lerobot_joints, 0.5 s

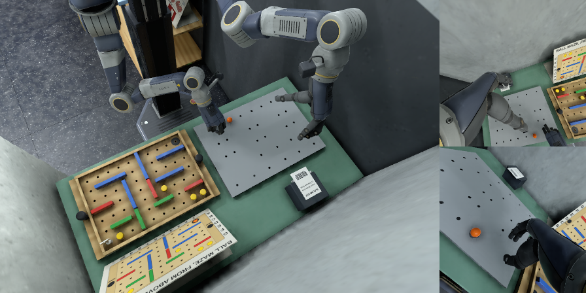R joints 11 22 -65 104 -6 -86 44, 420 26 82, 1 0 -100, 98 19 1, 38, tips 14 20 125, 24 73 126, 6 73 126, -10 40 66, -21 39 60. L joints -16 107 45 26 -44 -105 14, 648 97 464, -30 -29 -91, -93 -13 34, 96, tips 15 12 123, 21 -106 124, 4 -106 125, -13 -107 122, -28 -104 102. Torso joints 620. Base. Camera 808 -269 1035, -29 26 -92, 50 86 8
{"right_j1.pos": 11.1, "right_j2.pos": 22.0, "right_j3.pos": -64.5, "right_j4.pos": 103.9, "right_j5.pos": -6.2, "right_j6.pos": -86.3, "right_j7.pos": 44.5, "right_grip.pos": 40, "right_thumb_x.pos": 14.4, "right_thumb_y.pos": 20.0, "right_thumb_z.pos": 124.9, "right_index_x.pos": 23.7, "right_index_y.pos": 73.4, "right_index_z.pos": 125.6, "right_middle_x.pos": 6.5, "right_middle_y.pos": 73.1, "right_middle_z.pos": 125.7, "right_ring_x.pos": -9.6, "right_ring_y.pos": 39.9, "right_ring_z.pos": 65.9, "right_little_x.pos": -21.0, "right_little_y.pos": 39.3, "right_little_z.pos": 59.7, "left_j1.pos": -16.0, "left_j2.pos": 106.9, "left_j3.pos": 45.4, "left_j4.pos": 25.9, "left_j5.pos": -43.6, "left_j6.pos": -105.1, "left_j7.pos": 13.6, "left_grip.pos": 100, "left_thumb_x.pos": 15.1, "left_thumb_y.pos": 12.0, "left_thumb_z.pos": 123.1, "left_index_x.pos": 21.1, "left_index_y.pos": -105.7, "left_index_z.pos": 124.2, "left_middle_x.pos": 4.0, "left_middle_y.pos": -106.2, "left_middle_z.pos": 125.3, "left_ring_x.pos": -12.5, "left_ring_y.pos": -106.9, "left_ring_z.pos": 121.5, "left_little_x.pos": -28.1, "left_little_y.pos": -104.4, "left_little_z.pos": 102.2, "t1.pos": 619.9, "forward.pos": 0.0, "left.pos": 0.0, "turn_left.pos": 0.0}

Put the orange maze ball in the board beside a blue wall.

{"right_j1.pos": -8.3, "right_j2.pos": 32.2, "right_j3.pos": -62.0, "right_j4.pos": 92.1, "right_j5.pos": -2.8, "right_j6.pos": -86.9, "right_j7.pos": 57.7, "right_grip.pos": 40, "right_thumb_x.pos": 14.5, "right_thumb_y.pos": 20.1, "right_thumb_z.pos": 125.0, "right_index_x.pos": 23.7, "right_index_y.pos": 73.3, "right_index_z.pos": 125.6, "right_middle_x.pos": 6.5, "right_middle_y.pos": 73.2, "right_middle_z.pos": 125.6, "right_ring_x.pos": -9.6, "right_ring_y.pos": 39.7, "right_ring_z.pos": 65.8, "right_little_x.pos": -21.6, "right_little_y.pos": 39.3, "right_little_z.pos": 59.8, "left_j1.pos": -16.1, "left_j2.pos": 106.8, "left_j3.pos": 45.4, "left_j4.pos": 26.0, "left_j5.pos": -43.6, "left_j6.pos": -105.2, "left_j7.pos": 13.6, "left_grip.pos": 100, "left_thumb_x.pos": 15.1, "left_thumb_y.pos": 12.0, "left_thumb_z.pos": 123.1, "left_index_x.pos": 21.1, "left_index_y.pos": -105.7, "left_index_z.pos": 124.2, "left_middle_x.pos": 4.0, "left_middle_y.pos": -106.2, "left_middle_z.pos": 125.3, "left_ring_x.pos": -12.5, "left_ring_y.pos": -106.9, "left_ring_z.pos": 121.5, "left_little_x.pos": -28.1, "left_little_y.pos": -104.4, "left_little_z.pos": 102.2, "t1.pos": 620.0, "forward.pos": 0.0, "left.pos": 0.1, "turn_left.pos": 0.0}
